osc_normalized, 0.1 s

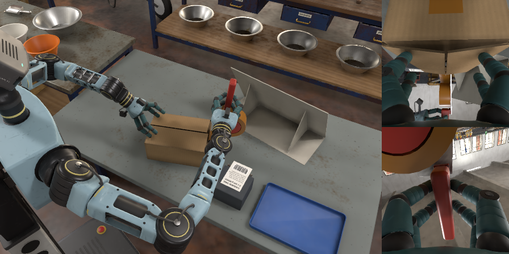R 648 -223 1083, 81 59 -1, -58 79 20, 15, tips 18 -19 131, 19 12 129, -19 16 131, -19 -16 130. L 481 1 913, 42 -57 -70, 81 59 1, 96, tips 18 56 131, 19 -56 131, -19 -56 131, -19 55 131. Base. Camera 7 -766 1839, 44 52 -73, 75 -66 -1

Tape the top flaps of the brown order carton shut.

[0.000, 0.000, 0.009, -0.054, -0.038, 0.000, 0.99, 0.000, 0.000, 0.000, 0.000, 0.000, 0.000, 0.000, 0.000, 0.000, 0.000, 0.000, 0.000, 0.000, 0.000, 0.000, 0.000, 0.000, 0.000, -0.70, 0.000, 0.000, 0.000, 0.000, 0.000, 0.000, 0.000, 0.000, 0.000, 0.000, 0.000, 0.000, 0.000, 0.000, 0.000]
